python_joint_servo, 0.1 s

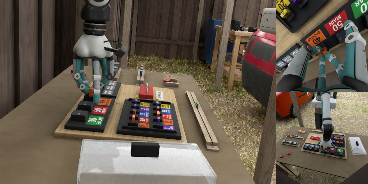R joints -15 62 70 -1 47 18, 698 163 917, 1 -2 -100, 100 -4 1, 11, tips 0 -13 145, 89 -29 145, 8 11 146, -7 11 147, -89 -29 145. Torso joints 813. Base. Camera 592 1028 1153, -3 -96 -26, -100 0 8
arm.servo_j([-0.255, 1.078, 1.229, -0.021, 0.829, 0.307])
arm.gripper.move(0.011)
arm.move_thumb(0.000, -0.013, 0.145)
arm.move_index(0.089, -0.029, 0.145)
arm.move_middle(0.008, 0.011, 0.146)
arm.move_ring(-0.007, 0.011, 0.147)
arm.move_little(-0.089, -0.029, 0.145)
torso.move(0.813)
base.move(0.000, 0.000, 0.000)

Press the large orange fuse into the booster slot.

arm.servo_j([-0.254, 1.055, 1.242, -0.021, 0.840, 0.306])
arm.gripper.move(0.029)
arm.move_thumb(0.000, -0.022, 0.146)
arm.move_index(0.104, -0.034, 0.136)
arm.move_middle(0.014, 0.019, 0.145)
arm.move_ring(-0.014, 0.019, 0.146)
arm.move_little(-0.105, -0.034, 0.136)
